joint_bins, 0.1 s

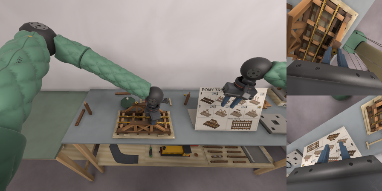R joints 113 82 -115 131 90 -86 64, 545 -427 1163, 0 0 -100, 25 97 0, 32. L joints 100 21 -119 125 83 -64 -151, 530 -45 1026, 0 0 -100, -96 -29 0, 19. Torso joints 834. Base. Head 1 43. Camera 145 -3 1598, 73 2 -69, 3 -100 0

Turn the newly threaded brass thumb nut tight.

128 128 128 128 128 128 128 74 128 128 128 128 128 128 128 0 128 128 128 128 128 128
